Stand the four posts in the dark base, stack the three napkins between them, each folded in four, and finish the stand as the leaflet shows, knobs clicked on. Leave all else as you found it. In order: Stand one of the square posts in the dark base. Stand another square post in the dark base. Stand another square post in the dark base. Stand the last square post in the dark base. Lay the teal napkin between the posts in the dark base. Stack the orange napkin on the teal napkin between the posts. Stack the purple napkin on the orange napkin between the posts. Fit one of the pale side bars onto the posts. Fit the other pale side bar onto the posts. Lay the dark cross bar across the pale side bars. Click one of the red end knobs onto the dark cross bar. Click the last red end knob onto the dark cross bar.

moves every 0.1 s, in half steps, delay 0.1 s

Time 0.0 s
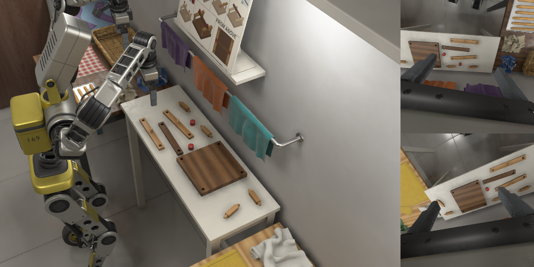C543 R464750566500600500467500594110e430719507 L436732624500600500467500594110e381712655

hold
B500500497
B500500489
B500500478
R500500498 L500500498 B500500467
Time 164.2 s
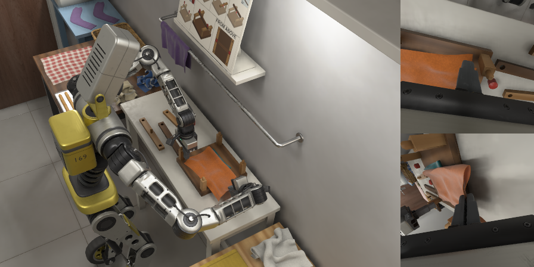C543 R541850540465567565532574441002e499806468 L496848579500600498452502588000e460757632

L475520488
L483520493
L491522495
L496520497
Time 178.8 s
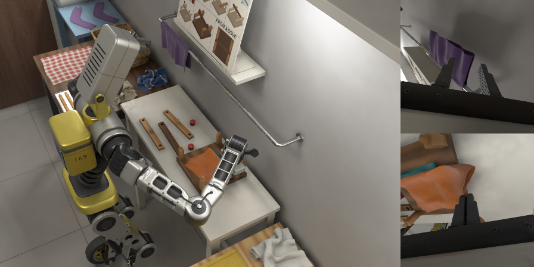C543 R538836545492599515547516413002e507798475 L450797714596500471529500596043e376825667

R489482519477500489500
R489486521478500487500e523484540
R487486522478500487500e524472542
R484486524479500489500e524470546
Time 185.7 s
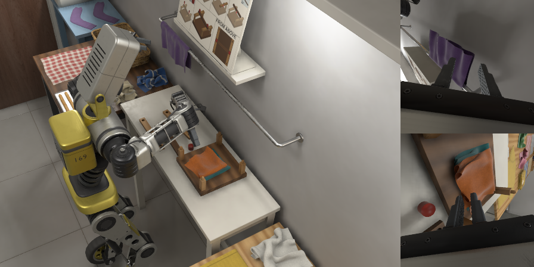C543 R508847596536566434531425441014e496779567 L450797714596500471529500596043e376824667

R493470503
R494472499
R496480497
R498488498
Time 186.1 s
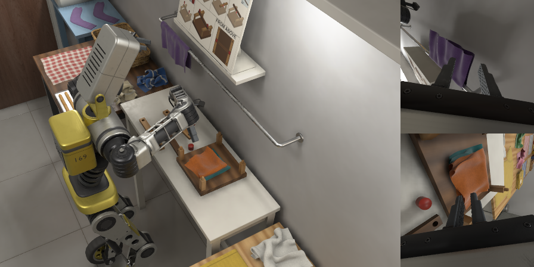C543 R506841597536566435531425441014e496775567 L450797714596500471529500596043e376824667

hold
R500500500
hold
R500500500500500500530
R498492502506496501500
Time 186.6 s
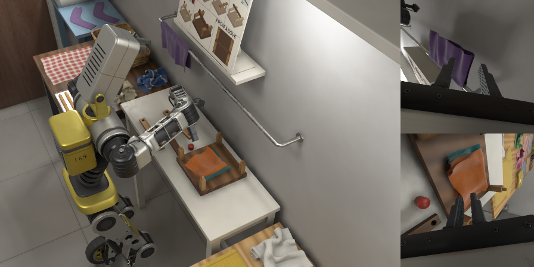C543 R506840596536566434531425441014e497774567 L450797714596500471529500596043e376824667

R493484505512494500500
R491472507516490498500
R488464510523486497500e512444475
R486458512527484498500e506428475
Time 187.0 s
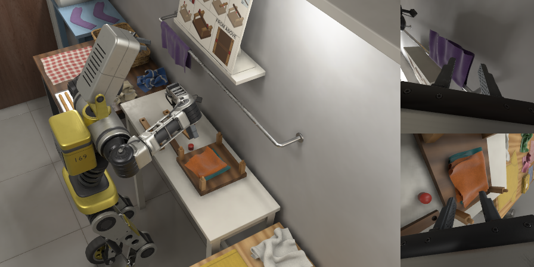C543 R505835598540572444534431436044e498770564 L450797714596500471529500596043e376824667

R484458516529484498500e504432470
R487460520531484498500e509450469
R491464523531482498500
R490466525531482498500
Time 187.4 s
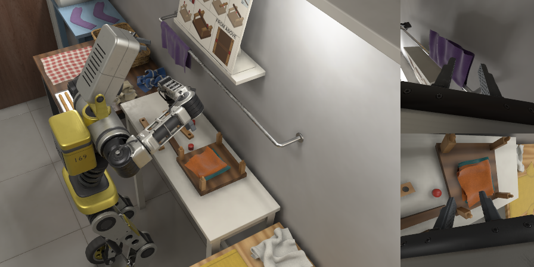C543 R502826601548581467542446427044e500756558 L450797714596500471529500596043e376824667

R490468527531482498500
R490468529529482498500
R492470529529482498500
R489470531531482498500e514490470
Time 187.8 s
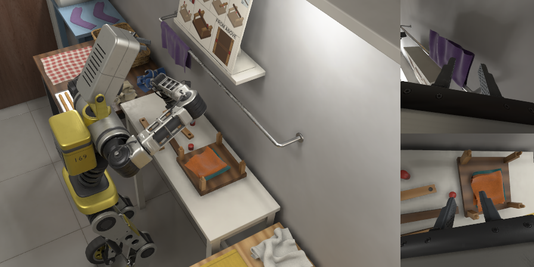C543 R500819607552585493551462423044e502750551 L450797714596500471529500596043e376824667

R489468531531482498500e516496470
R489470531531482496500
R491470533531482496500
R489470535531482498500
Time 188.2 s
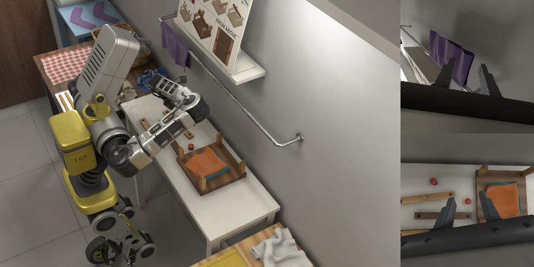C543 R497813614553583520561479424044e505747545 L450797714596500471529500596043e376824667

R489470537531482498500
R489470537531482498500
R489470537531482498500
R487474536531482496500
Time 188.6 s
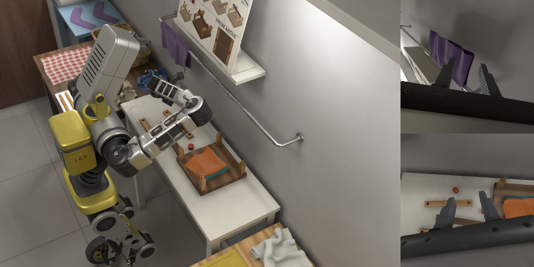C543 R495806622550574545571495430044e507747540 L450797714596500471529500596043e376824667

R486474538531482496500
R488474541531482498500
R488476543531482498500
R488478543531482498500e511520495
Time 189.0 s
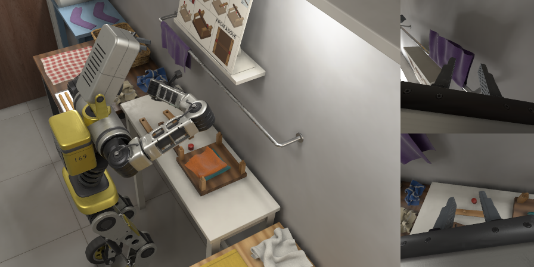C543 R492800631544560567580508441044e509749538 L450797714596500471529500596043e376824667

R488480543531482498500e510524497
R490480543531482496500e512532500
R490482543531482496500e514540502
R490486541529484498500e514544504
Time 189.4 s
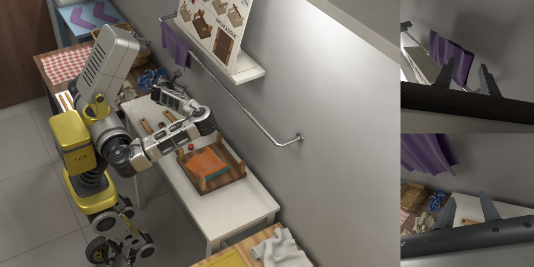C543 R490795640534542584587518455044e512755537 L450797714596500471529500596043e376825667

R493488537525484497500e512546504
R493492531520488499500e507542507
R497494522514492500500e505534505
R496496512508496499500
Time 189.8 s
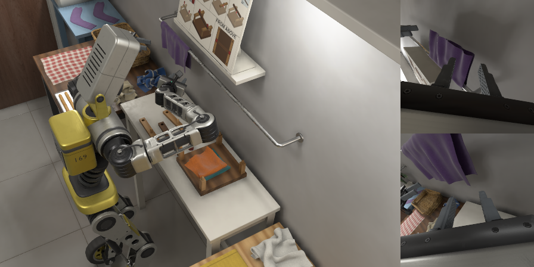C543 R488793648526527593592524467044e514764538 L450797714596500471529500596043e376824667

hold
hold
hold
R501502506
R504504513e499514508
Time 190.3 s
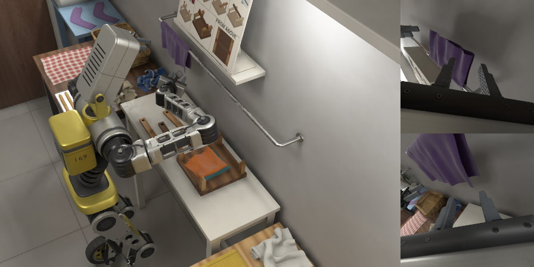C543 R488793649525524594592524469044e514767539 L450797714596500471529500596043e376824667

R505506521e498522512
R506508525e498526514
R508508531e498532516
R509508536e495536520
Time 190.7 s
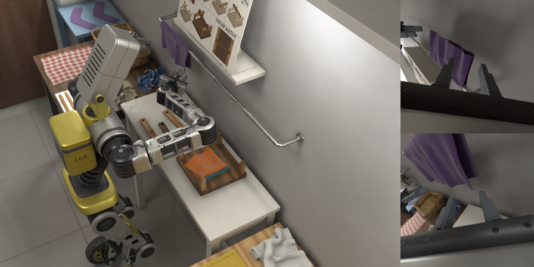C543 R489794653525524594592524469044e514771541 L450797714596500471529500596043e376825667

R509508536e493532519
R509510536e493532519
R507508533e491528519
R508506527e492522515
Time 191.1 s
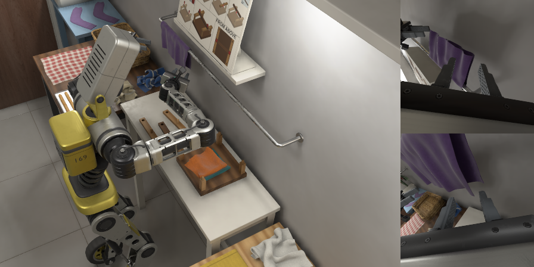C543 R491796661525525594592524469044e512778546 L450797714596500471529500596043e376825667

R505508521
R506504517
hold
R500500502
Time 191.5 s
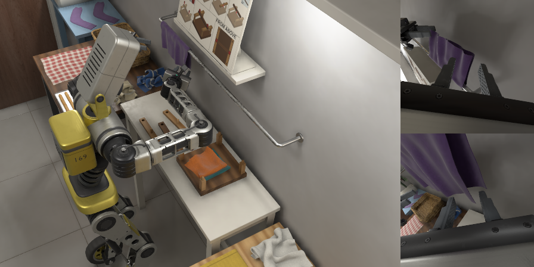C543 R493797666525524594592524469044e510781549 L450797714596500471529500596043e376824667

hold
hold
R500500500500498500491
hold
R502500500500500500491
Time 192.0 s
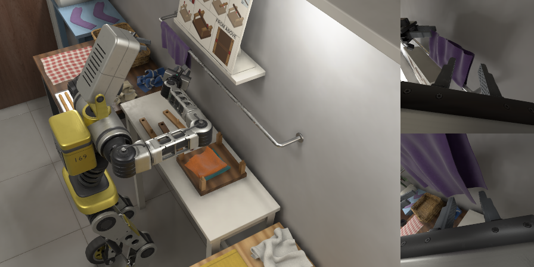C543 R493797666525524594592524470034e510781550 L450797714596500471529500596043e376824667

R500500500
R500500500500500500491
hold
R500500500500500500492
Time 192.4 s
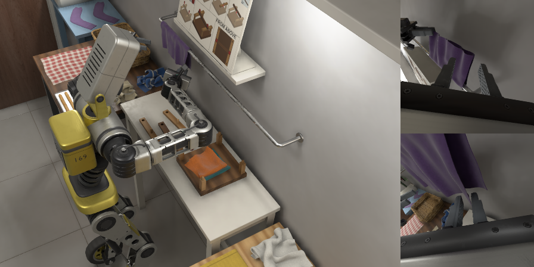C543 R493797666524524594592524470016e510781549 L450797714596500471529500596043e376824667

hold
R500500500500500500497
hold
R500500500500500500497
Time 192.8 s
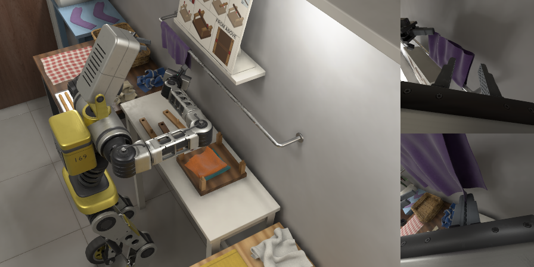C543 R493797666525524594592524470002e510781549 L450797714596500471529500596043e376824667

hold
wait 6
R500502498
R501504494500500502500
R501506490497500504500
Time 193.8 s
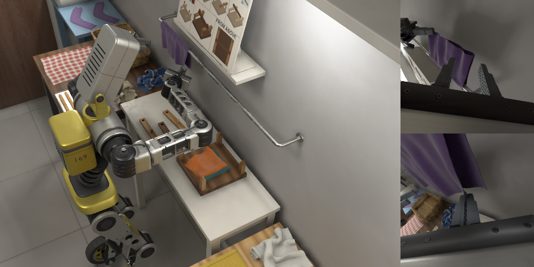C543 R493798666524524594592524470001e510781549 L450797714596500471529500596043e376824667

R500508488497500506500
R502510486497502506500
R502510484497502506500
R502510484497500506500
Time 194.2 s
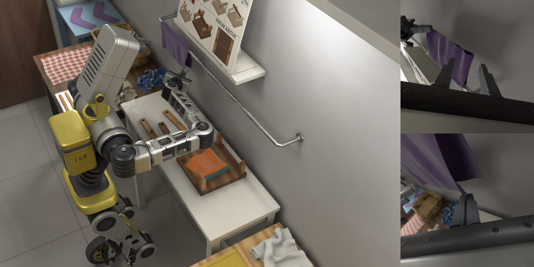C543 R493800663524527593591527469001e512782547 L450797714596500471529500596043e376824667

R502510486497500506500
R502510486497500504500
R502508488497500504500
R499506490497500504500
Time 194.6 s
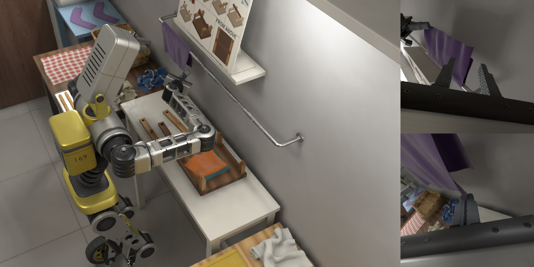C543 R493802660523530593590530468001e513783545 L450797714596500471529500596043e376824667

R499504492
R501502496500500502500
hold
hold
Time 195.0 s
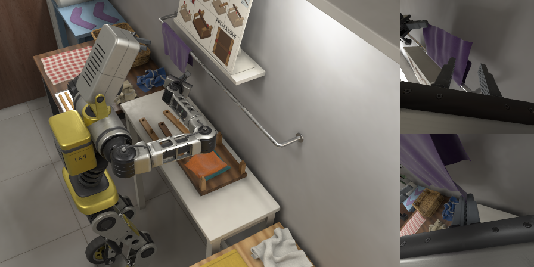C543 R493802658522531592589531468001e514783543 L450797714596500471529500596043e376824667

hold
hold
hold
L507502497
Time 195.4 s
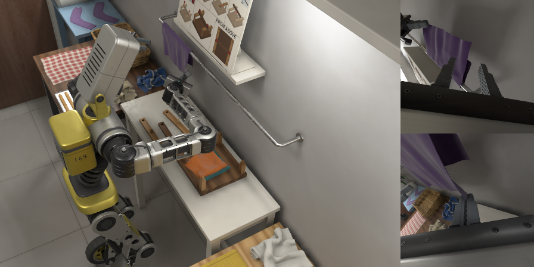C543 R493802659522531592589531468001e514783543 L450797714596500471529500596043e376824667

L513504494
L522508491
L528510490
L532510486
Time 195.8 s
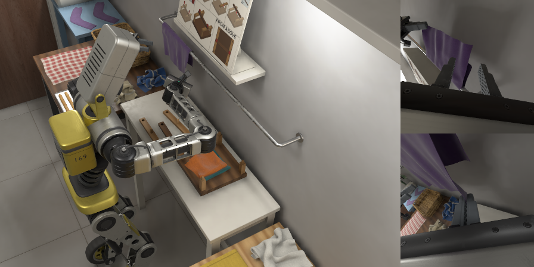C543 R493802659522531592589531468001e513783543 L454798713596501471529500596043e377825666

L535512483
L535512485500500498500
L530512488
L523508491
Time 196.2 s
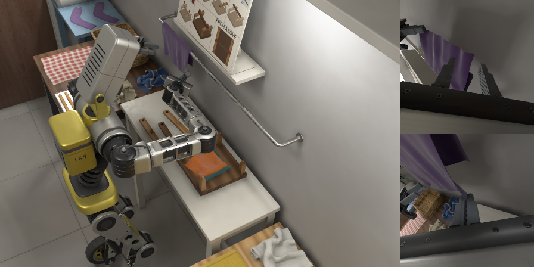C543 R493802659522531592589531468001e513783543 L461801709596500471529500596043e380828665

L515506492
L509504495
hold
hold
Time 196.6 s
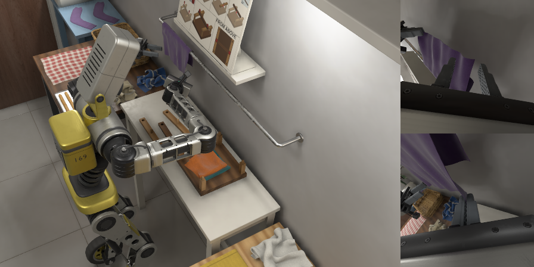C543 R493802659522531592589531468001e513783543 L464802708596500471529500596043e381829664

hold
L500498500500504500506
L502500502500508500500
L504502503500512500500
L506502501500516500500
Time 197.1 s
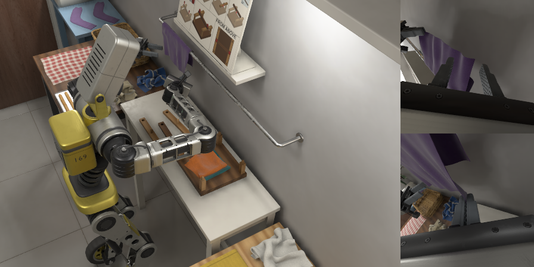C543 R493802659522531592589531468001e513783543 L464802708595500468532500595049e382828665

L508500499500520500500
L508500501500522502500
L508500501500522502500
L506500501500522500500
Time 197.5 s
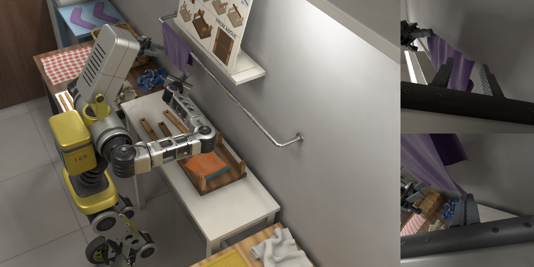C543 R493802659522531592589531468001e513783543 L466802708589500455545500589049e388823670

L508500497502518500500
L513498494502512500500
L518500488500508500500
L518500484500506500500
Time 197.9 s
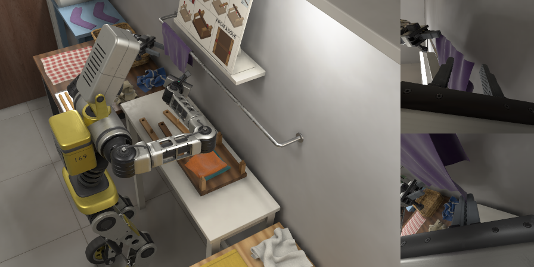C543 R493802659522531592589531468001e513783543 L468802708583500444556499583049e394817674

L516500486500504500500
L512500488
hold
hold
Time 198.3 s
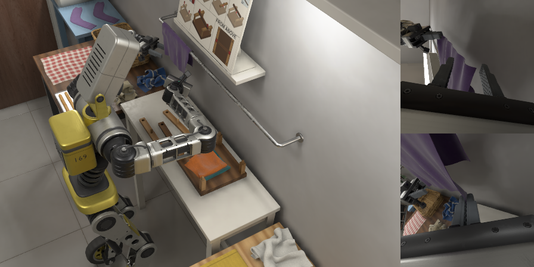C543 R493802659522531592589531468001e513783543 L471802705581500441559500581049e397818674

L500500500500502500500
hold
hold
L500500500500500500460
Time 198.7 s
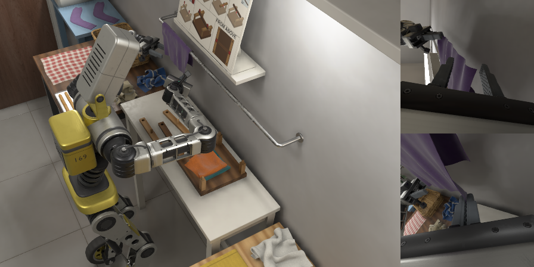C543 R493802659522531592589531468001e513783543 L471802704580500440560500580049e397818674

L500500500500500500460
L500500500500500500460
L500500500500500500483
hold
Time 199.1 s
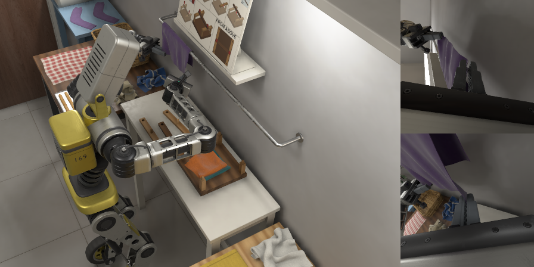C543 R493802659522531592589531468001e514783543 L471802704580500440560500580006e397818674

hold
hold
hold
hold
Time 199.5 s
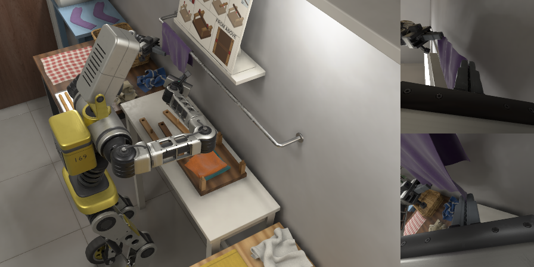C543 R493802659522531592589531468001e514783543 L471802704580500440560500580002e397818674

hold
hold
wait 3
L498500500499496504500
R498500498 L494498497497494508500
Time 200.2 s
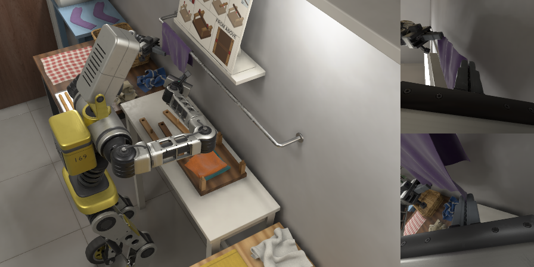C543 R493802659522531592589531468001e514783543 L471802704580500440560500580002e397818674

R495498495500500502500 L493496495494492513500
R493496495497500504500 L491496495493490517500
R491494493497500504500 L487494492493488519500e456504496
R487490492497500504500 L485492490493486521500
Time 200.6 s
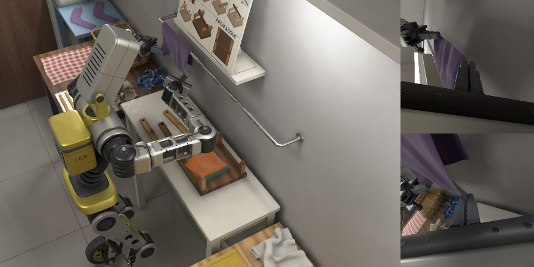C543 R492802658522532592589532467001e514783543 L470801703584507446553509584002e392820673

R487486490497500504500e503482496 L486488488493486521500
R490486488497500504500e502480498 L486486488493486521500
R490486488497500504500e503484494 L486484486493486521500e476498501
R488482488497500504500e503484496 L486482484493488521500e462488501
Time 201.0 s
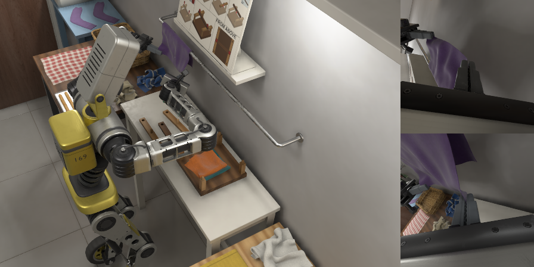C543 R490799655521534591588534467001e514780542 L466799701587519455541522588002e382819672

R488478486499500504500e503484492 L484480484491486521500
R486478484499500504500 L484480482491486523500
R486478484497500504500 L484478482493486521500
R486476484497500506500 L484476482493488521500
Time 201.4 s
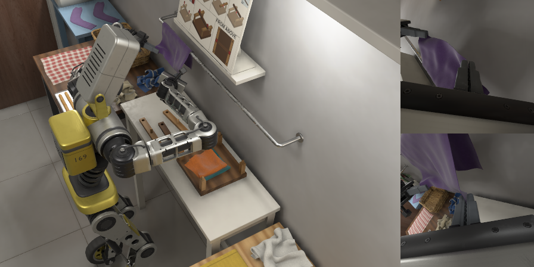C543 R487794652520536591587536467001e514776541 L463794697588531463527533591002e374816672

R484474484495500509500 L481474481491492519500
R482472481492500511500 L481470479491496519500
R483466477492500513500 L479464475491498517500
R482460473491500517500e500462486 L480460473491500517500
